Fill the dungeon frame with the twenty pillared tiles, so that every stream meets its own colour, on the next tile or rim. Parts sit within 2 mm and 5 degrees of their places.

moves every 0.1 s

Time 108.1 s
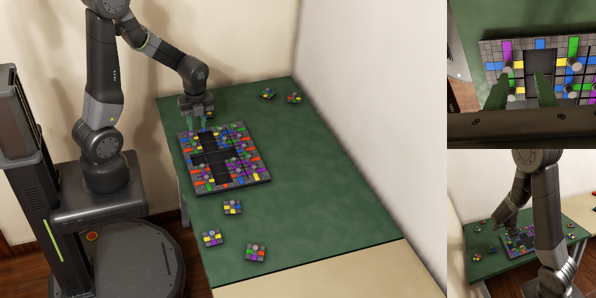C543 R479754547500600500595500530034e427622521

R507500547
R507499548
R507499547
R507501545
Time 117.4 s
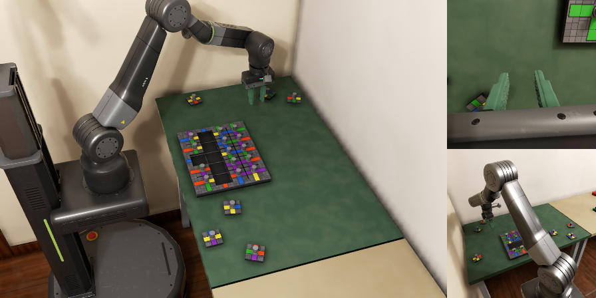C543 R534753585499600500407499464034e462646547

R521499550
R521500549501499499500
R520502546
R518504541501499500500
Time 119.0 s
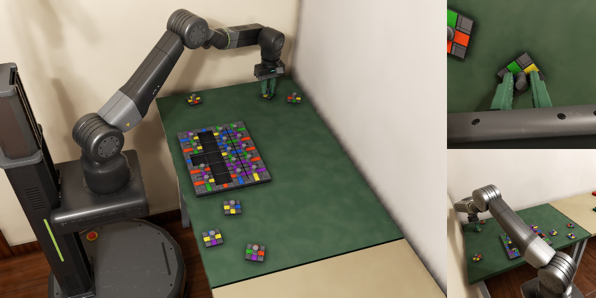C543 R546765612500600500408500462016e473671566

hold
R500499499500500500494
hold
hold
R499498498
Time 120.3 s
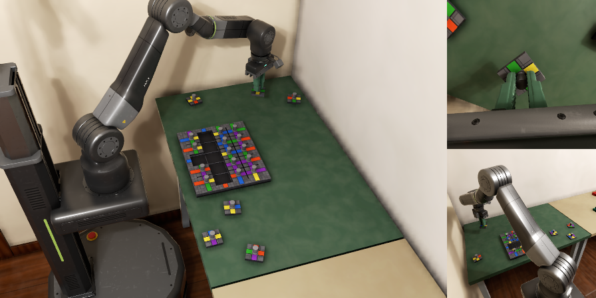C543 R533750594501600502438502422014e463650553

R471499456500469499500
R471499456501469499500
R471499456501469499500
R471499456500470499500
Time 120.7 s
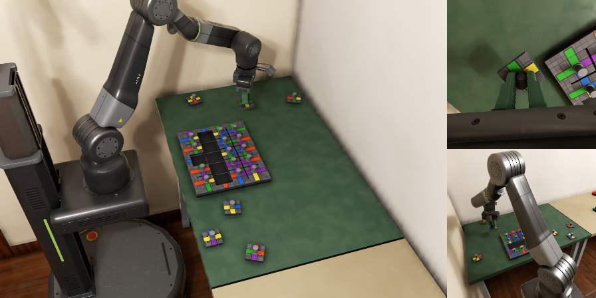C543 R521750575502600504480504402014e453637541

R470499457500470498500
R470499457500469498500
R471499456500469498500
R471499457499469498500
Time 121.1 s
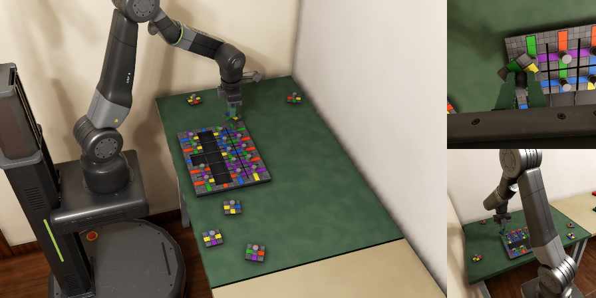C543 R508750556503600506527505404014e444629530

R471499457499469498500
R471499457500469498500
R471499457500469498500
R470499457499469498500
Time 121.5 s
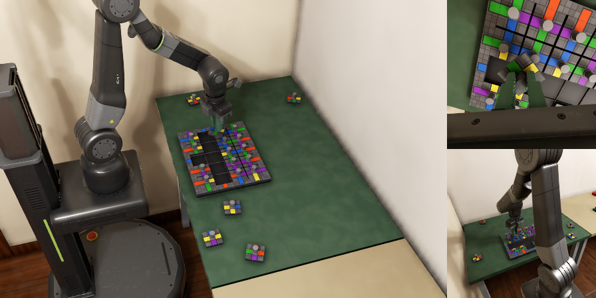C543 R495749538504600507568503426014e433623519

R470500457499469497500
R472502458499470497500
R475509462499473498500
R479517470499478498500
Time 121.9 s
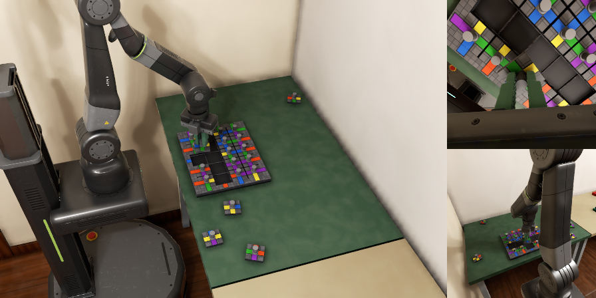C543 R483752520504600508592499461014e424620510

R488520482499485499500
R496519493500491499500
R500511499
R500503500
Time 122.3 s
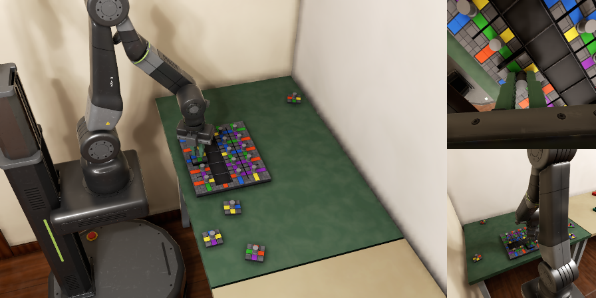C543 R481759517505600509596498472014e429621511

hold
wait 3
R500500501
hold
R500500501
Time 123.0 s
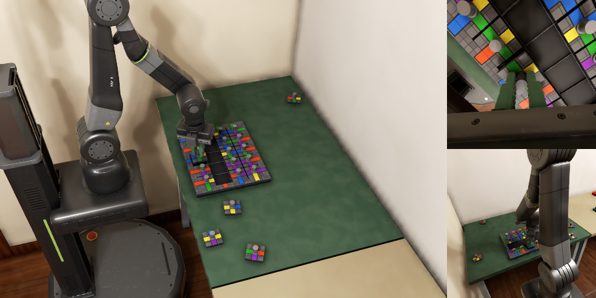C543 R481759518505600509596498472014e429621512

hold
hold
R500505501
R499510501499499500500
R499509501
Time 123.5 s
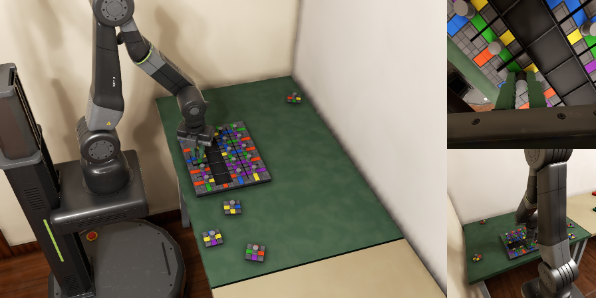C543 R481762518504600508596498473014e432622513

R500505500500500499500
R499501498
R498500497500500500500
R499502499495500503500
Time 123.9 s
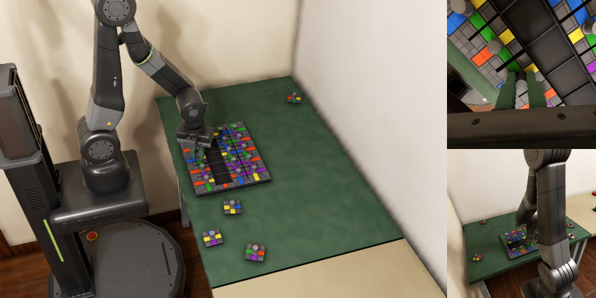C543 R481762518505600507596497472014e433623513

R499504500491500505500
R500504500493500504500
hold
R499501499
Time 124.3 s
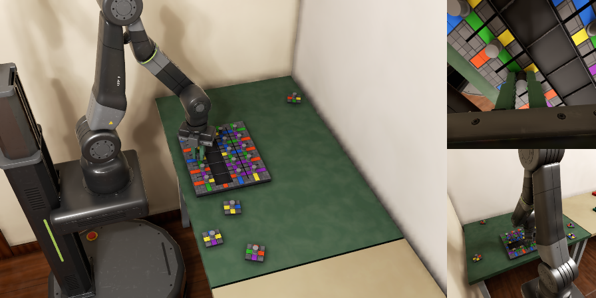C543 R481763518500600499596500473014e436624516

hold
R499501499500500500520
hold
hold
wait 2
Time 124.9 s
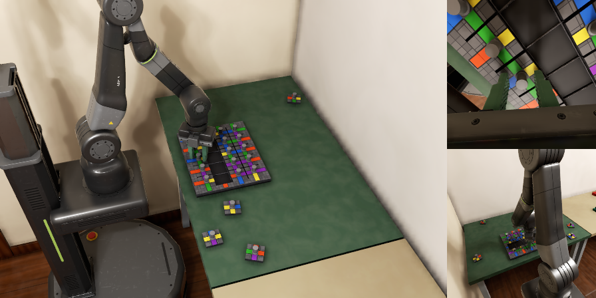C543 R481764518500600499596500472034e436624516

hold
R500498500
R499489499
R500481497
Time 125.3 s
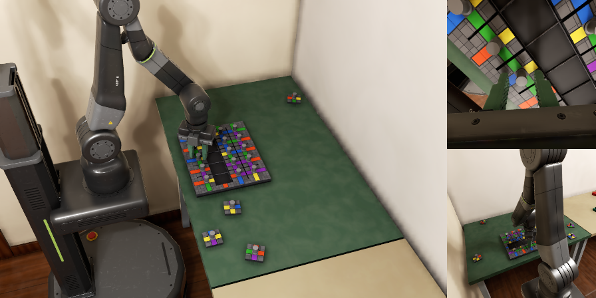C543 R481761517500600499596500473034e434623515

R502477484500501500500
R505479469500502500500
R508487457500503500500
R509496451500504500500
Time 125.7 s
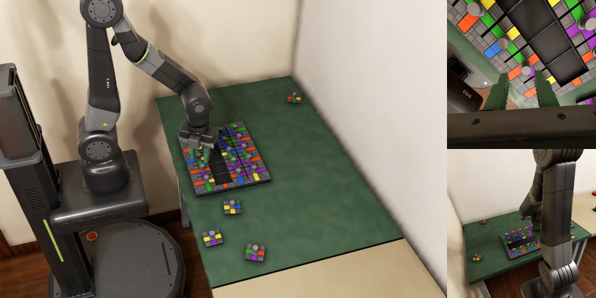C543 R483753503500600500595500469034e427621508

R509500448500504500500
R509500448500504500500
R509500448499504500500
R509500448499504500500
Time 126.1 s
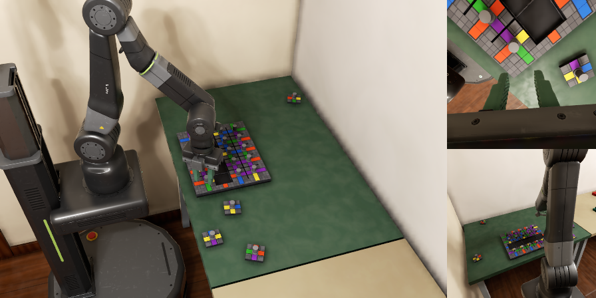C543 R487753480500600500593500463034e432622502

R509501448499504500500
R509501448499504500500
R509500448500504500500
R509500448500504500500
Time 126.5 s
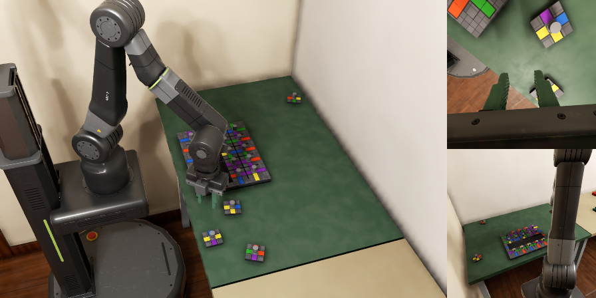C543 R491753457500600501591500458034e440624492

R509502451499503500500
R507505457499503500500
R505510471
R502512484499501500500
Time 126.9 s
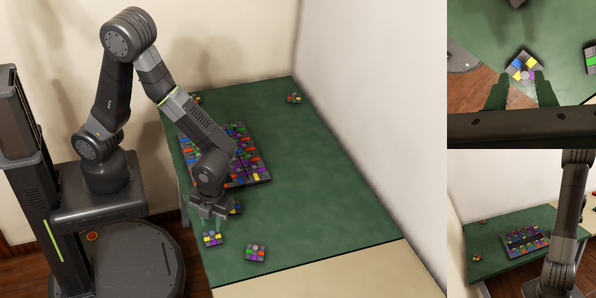C543 R493757441500600501589500455034e447629483

R501508494
hold
hold
hold
hold
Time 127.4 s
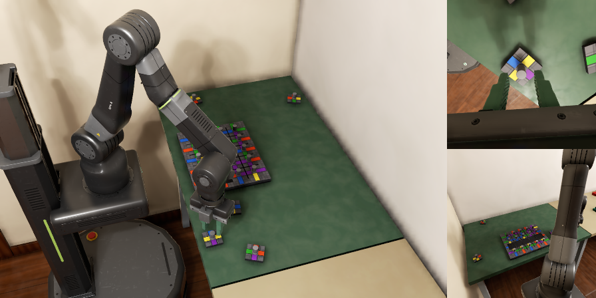C543 R494758440500600500589500454034e449630481

hold
hold
R499499501
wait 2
R499509501500500500494
R499517500
R499517500
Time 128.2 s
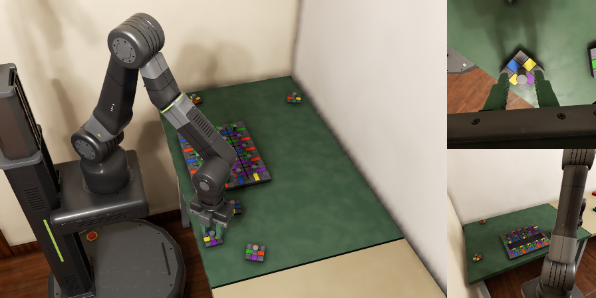C543 R493763440500600500589500454034e451631480

R499512501
R499506501
R500501501500500500494
hold
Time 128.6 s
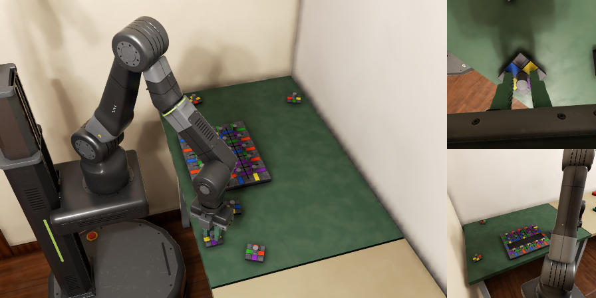C543 R493765440500600500589500454022e453633479

R499499501500500500494
R499499500
R499499500500500500494
hold
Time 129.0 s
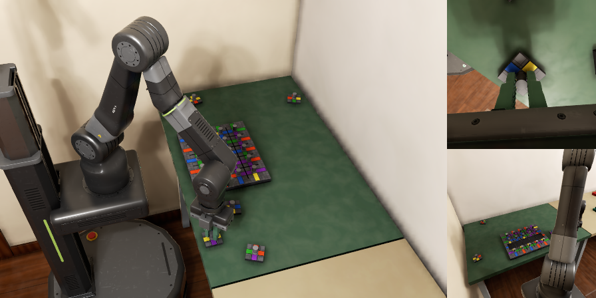C543 R493765440499600500589501454014e453633479

R500497501
R500489501
R499479503500500499495
R498469510
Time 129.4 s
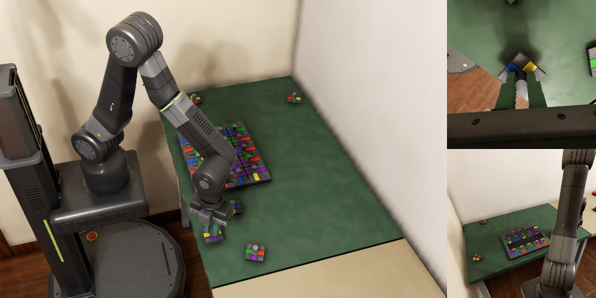C543 R493759441500600500589500454014e450631481

R497465520
R496473535499500500500
R496486548499500499500
R496495553
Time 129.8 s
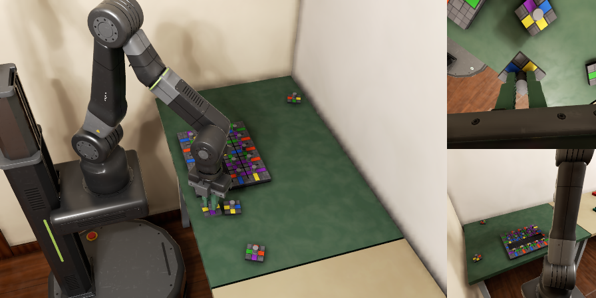C543 R492749457501600499589498454014e439624491

R495499553500501499500
R495500553500501498500
R495500554
R496500554500500499500
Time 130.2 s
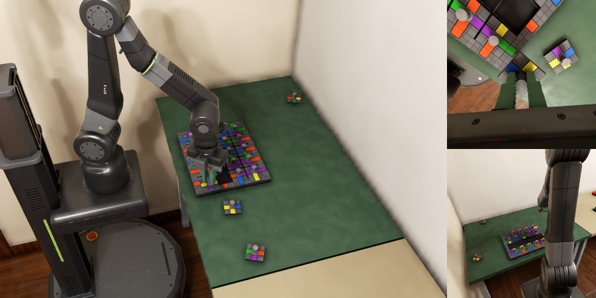C543 R491749481503600498588496454014e431622501

R496500554500500499500
R495500554
R495500554500500499500
R496500554500500498500
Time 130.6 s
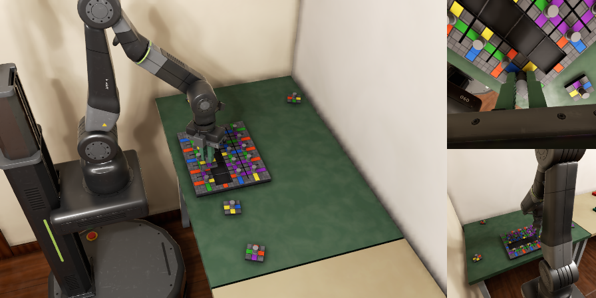C543 R489749504505600496588494454014e426621507

R496500554
R496500553500500499500
R496500553500500499500
R496500554
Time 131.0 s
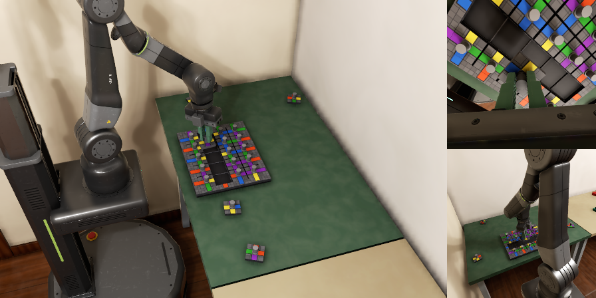C543 R487749528507600495588492454014e425621513

R496502553500500499500
R496509547
R497517539501500499500
R499521524
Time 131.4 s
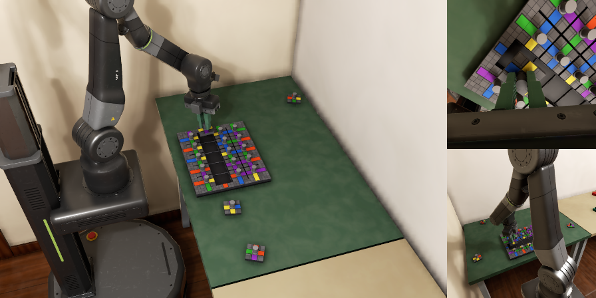C543 R486754546508600495588490454014e429623523

R500520509
R500512501
hold
hold
hold
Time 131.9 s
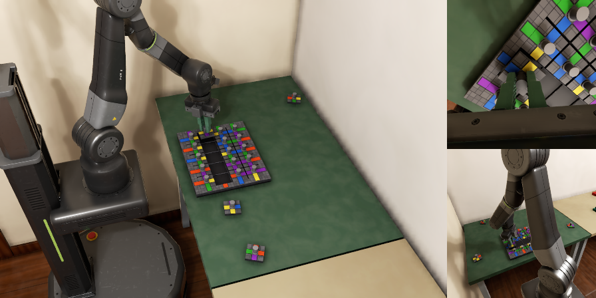C543 R486759548508600496588491454014e433625527

hold
R500500499
R500500498
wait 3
R500506500499500500500
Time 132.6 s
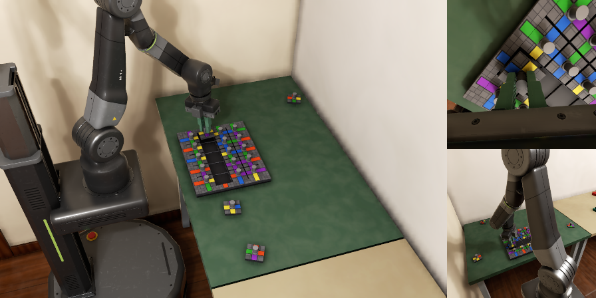C543 R486759547508600496588491454014e433625527

R501511500499500499500
R501509500
R499504499
R498501500
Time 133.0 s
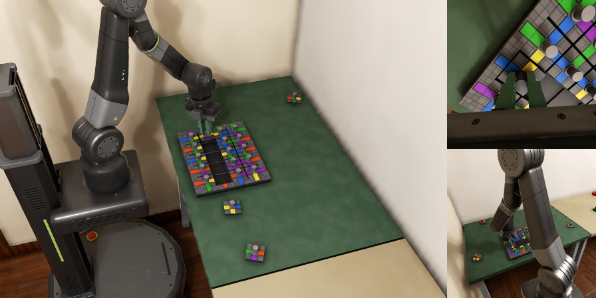C543 R486762547509599495588490454014e436626530

R497500501500500501500
R498502500502500505500
R499504500505500509500
hold
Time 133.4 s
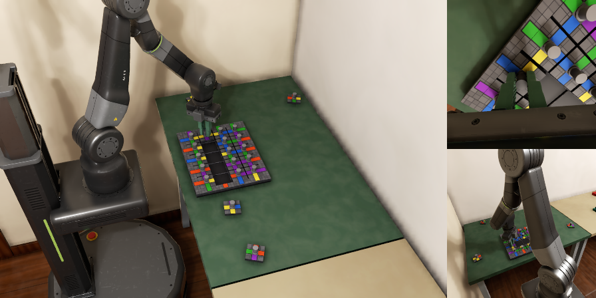C543 R486763547502600498588498453014e438627530

R499502500501500502500
hold
hold
R499502500500500500520
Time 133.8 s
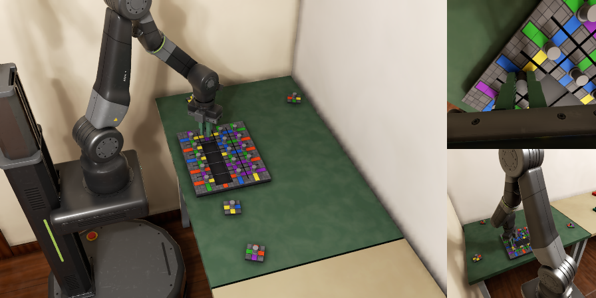C543 R486763547500600499588499453014e439627530

hold
hold
R499501500
R499497500
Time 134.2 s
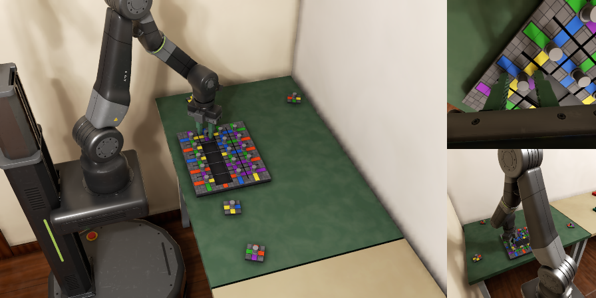C543 R486764548500600499589499453034e439627530

R499489500
R499480502
R496477516502500499500
R492479531503500499500
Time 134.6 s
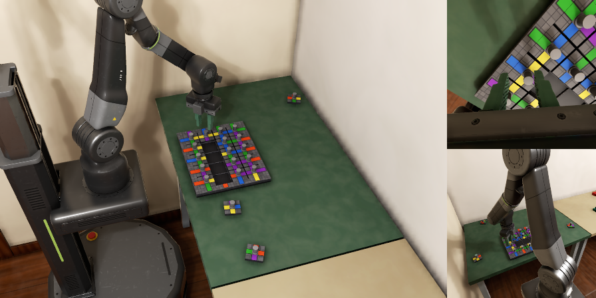C543 R485756552501600501588499453034e433625527

R489487543503500499500
R488495550504500498500
R488499553505500498500
R487500553505500498500
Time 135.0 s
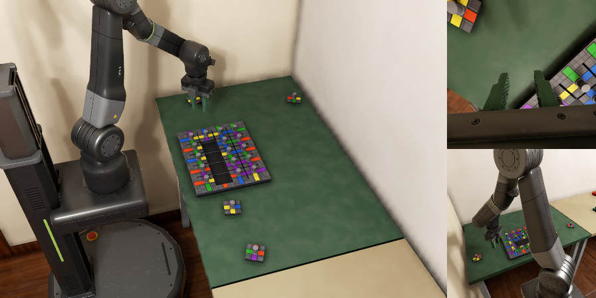C543 R480753575504600506588499453034e429625532

R488500552505500498500
R488500552506499498500
R488502549505499498500
R489505543504500499500
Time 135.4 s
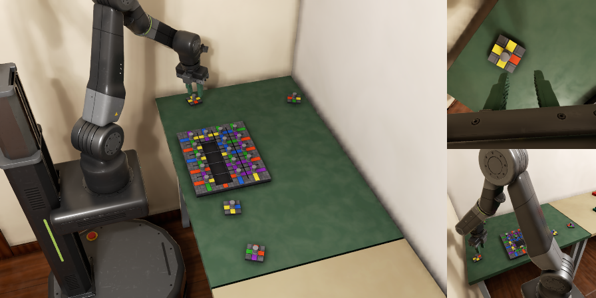C543 R475754597507599512589499454034e428628542

R493509530503500499500
R496511517
R498508506
R500502501501500500500
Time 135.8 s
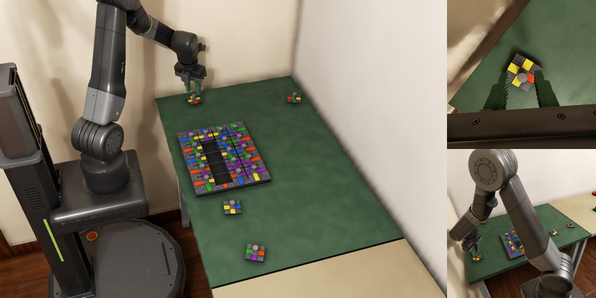C543 R473758604508599514589500454034e428631548

hold
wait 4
R500499498
hold
hold
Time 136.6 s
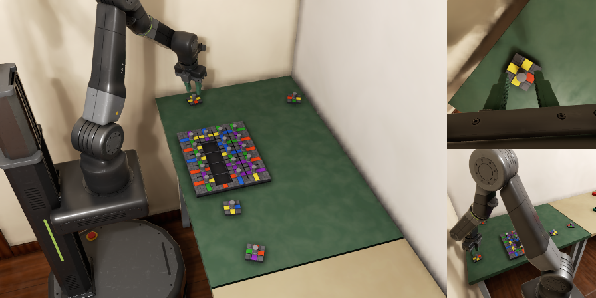C543 R473758604508599515589500454034e428631548

hold
R499509499500500500494
R499518499
R499517499
R500511499
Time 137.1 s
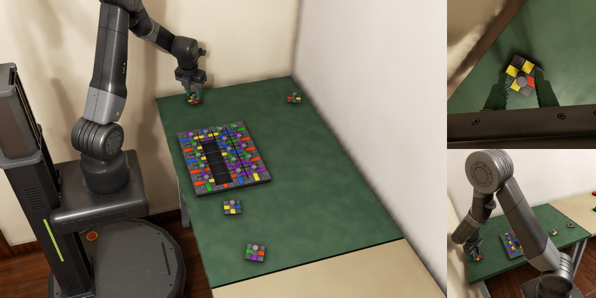C543 R473764604508599514589500454034e430633552

R500506499
R500502499501500500494
hold
R500498499500500500494
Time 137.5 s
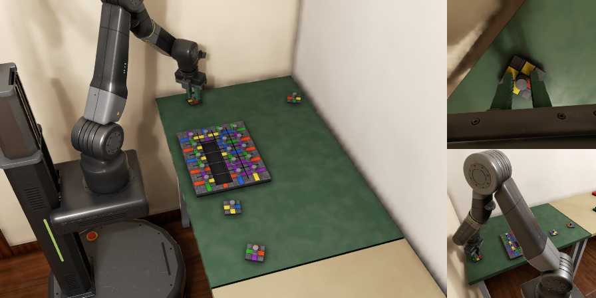C543 R473765604508599515589500454022e430634553

hold
R499499499500500500494
hold
R500498499
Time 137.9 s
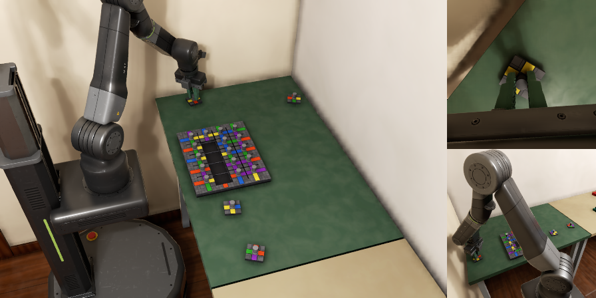C543 R473765604508599515589500454014e430634553

R500489499
R500479497500500500495
R502469489501501500500
R505465480501502499500
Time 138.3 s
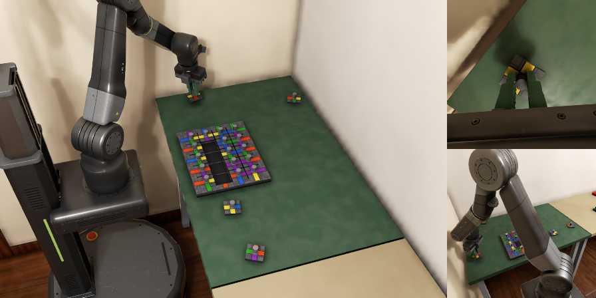C543 R474757602508599515589500454014e428630546

R509473466501503499500
R512486454501503499500
R513495448501503500500
R513498448501504499500
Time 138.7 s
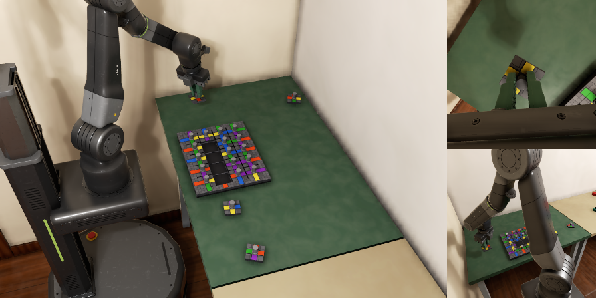C543 R478749584509598517587500450014e425624532

R513500448501504499500
R513500448501503499500
R514499448501503499500
R514499448501504499500
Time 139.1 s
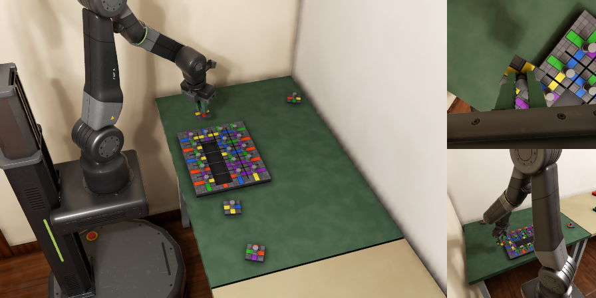C543 R484749561511598519584501445014e424622521

R513500448501504499500
R513500448501503499500
R514500448501503499500
R514502449501504500500
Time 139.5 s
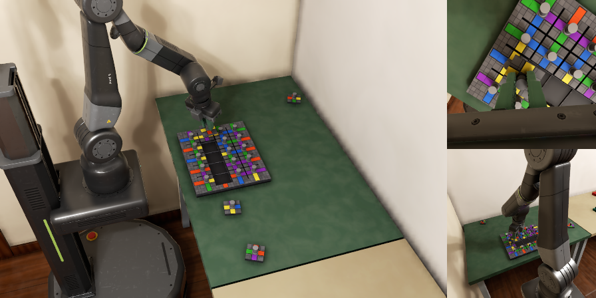C543 R490749538514597521581501441014e424621513

R512509455501504500500
R510516463
R506520478500501499500
R502520492
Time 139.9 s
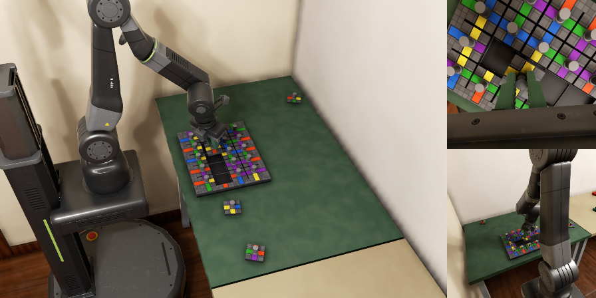C543 R494755522515596522579502438014e432622510

R500512498499501500500
hold
hold
hold
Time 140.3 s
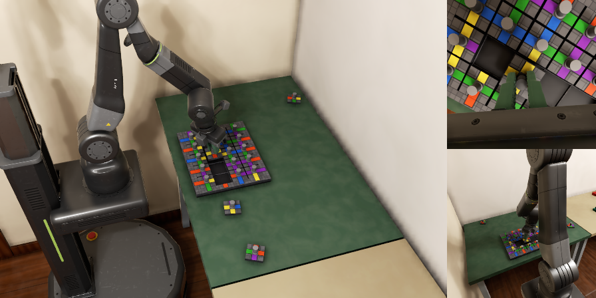C543 R494758522515597521578501437014e435623511

hold
R500500501
R500500502
hold
hold
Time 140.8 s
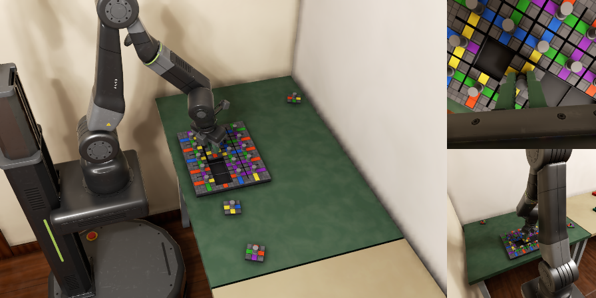C543 R494759522515597521578501437014e435623512

hold
R500506499
R500511499501500500500
R500509500
R499504500
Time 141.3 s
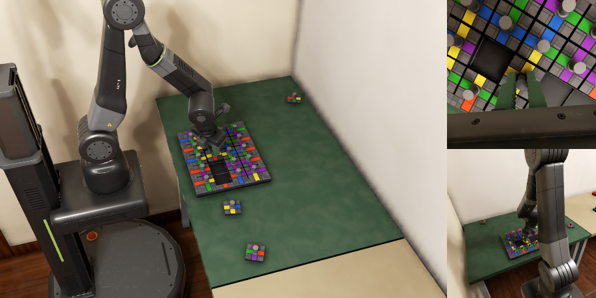C543 R494762522515596522578502437014e439624512

R498501498
R498500497499500500500
R499502498495500502500
R499504500491500504500
